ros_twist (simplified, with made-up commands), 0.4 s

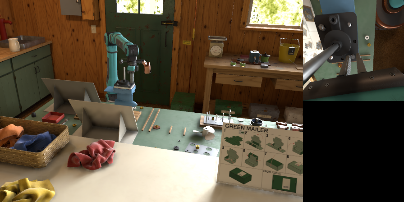R 536 338 283, 0 0 -100, -99 -13 0, 17. Base. Camera 2325 880 967, -89 -19 -41, -22 97 2

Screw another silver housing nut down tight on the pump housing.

twist: {linear: {x: -0.006, y: -0.006, z: 0.001}, angular: {x: 0.00, y: -0.01, z: 2.09}}
gripper: {position: 0.017}
cmd_vel: {linear: {x: 0.000, y: 0.000}, angular: {z: 0.000}}
